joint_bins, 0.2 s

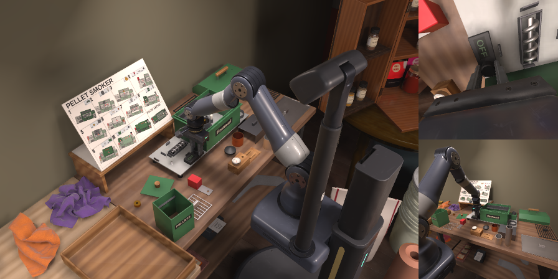R joints -6 50 78 0 52 -91, 566 54 67, 0 0 -100, 99 12 0, 30. Torso joints 507. Base. Camera -396 919 1278, 53 -52 -66, -71 -71 -1

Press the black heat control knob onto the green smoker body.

128 128 128 128 128 128 100 128 128 128 128
